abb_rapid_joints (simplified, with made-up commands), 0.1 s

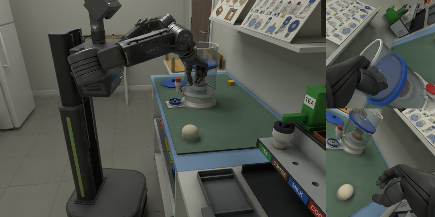R joints 135 64 -117 99 121 -65 -17, 503 -260 290, 0 0 -100, 66 75 0, 19, tips 13 24 104, 20 55 105, 6 56 105, -8 34 55, -18 33 50. L joints 134 70 -108 129 86 -59 38, 460 196 289, 21 -5 -98, -87 44 -21, 0, tips 13 -31 104, 16 -42 105, 3 -40 104, -11 -40 102, -23 -49 91. Torso joints 638. Base. Camera 494 -1147 603, -11 89 -43, 99 12 -1
T_ROB_R: MoveAbsJ [135.1,63.6,-116.9,99.3,121.0,-65.2,-16.8], v10, fine, tool0;
T_ROB_R: g_MoveTo 19.1;
T_ROB_R: Set_thumb [12.5,23.9,104.2];
T_ROB_R: Set_index [19.7,55.5,104.8];
T_ROB_R: Set_middle [5.7,55.8,104.7];
T_ROB_R: Set_ring [-8.1,34.2,55.1];
T_ROB_R: Set_little [-18.3,33.0,49.8];
T_ROB_L: MoveAbsJ [134.3,69.9,-108.3,129.0,85.8,-59.5,37.7], v10, fine, tool0;
T_ROB_L: g_MoveTo 0.0;
T_ROB_L: Set_thumb [12.7,-30.9,104.0];
T_ROB_L: Set_index [16.4,-42.2,105.4];
T_ROB_L: Set_middle [3.2,-40.1,104.4];
T_ROB_L: Set_ring [-10.9,-40.3,101.9];
T_ROB_L: Set_little [-23.2,-49.3,91.1];
Set_torso [638.3];
Set_base [0.0,0.0,0.0];

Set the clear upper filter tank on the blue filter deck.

T_ROB_R: MoveAbsJ [135.1,63.6,-117.0,99.3,121.0,-65.2,-16.8], v10, fine, tool0;
T_ROB_R: g_MoveTo 19.4;
T_ROB_R: Set_thumb [12.6,23.9,104.2];
T_ROB_R: Set_middle [5.7,56.0,104.7];
T_ROB_R: Set_ring [-8.1,34.4,55.0];
T_ROB_R: Set_little [-18.0,33.0,49.2];
T_ROB_L: MoveAbsJ [133.7,70.4,-108.6,129.7,84.4,-58.8,38.3], v30, fine, tool0;
T_ROB_L: g_MoveTo 0.5;
T_ROB_L: Set_thumb [12.4,-51.8,95.1];
T_ROB_L: Set_index [16.3,-32.1,101.4];
T_ROB_L: Set_middle [3.8,-35.3,101.5];
T_ROB_L: Set_ring [-9.4,-36.2,100.1];
T_ROB_L: Set_little [-22.9,-49.3,91.1];
Set_base [0.0,0.2,0.0];
